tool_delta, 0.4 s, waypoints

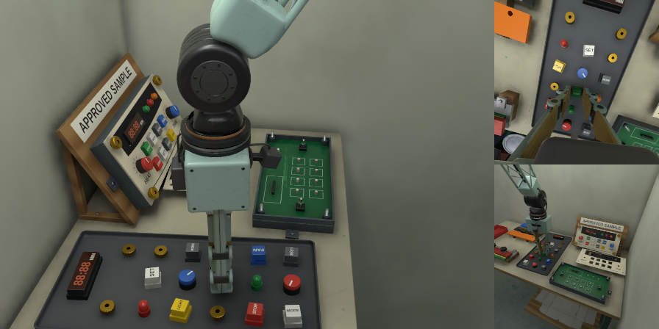R -39 563 545, 0 100 0, -7 0 100, 34. Base. Camera 604, 0 56 83, 100 0 0

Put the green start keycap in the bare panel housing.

R500500500500500500477
